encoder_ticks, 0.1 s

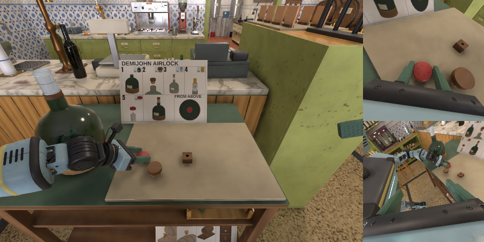R joints 87 38 -9 124 -61 89 2, 372 -146 359, -4 90 -43, 98 -4 -19, 110. L joints 83 68 -70 114 52 -32 -156, 573 268 30, 67 -42 -61, -53 -85 0, 48. Torso joints 363. Head 15 36. Camera 214 23 480, 78 21 -59, 26 -97 0
3040,2486,1950,3456,1350,3065,2074,110,2990,2818,1255,3342,2642,1683,278,48,363,2219,2456

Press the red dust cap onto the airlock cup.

3040,2486,1950,3456,1350,3065,2074,110,2994,2821,1258,3348,2644,1675,282,38,363,2220,2457
